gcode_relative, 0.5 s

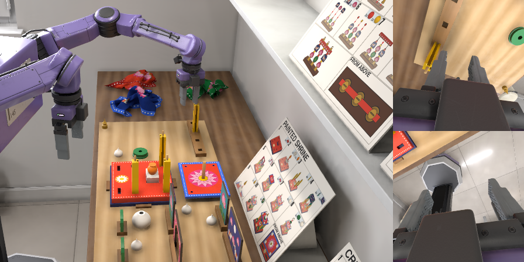R 390 -277 341, 0 0 -100, 0 -100 0, 94. L 622 323 200, 0 -1 -100, -86 -51 1, 38. Base. Camera 798 -1315 1012, -7 87 -50, 99 12 6

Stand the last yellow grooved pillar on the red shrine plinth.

T2 G91 G1 X15.4 Y52.4 Z-6.5 A0.1 B-0.3 C-10.2 S38.5
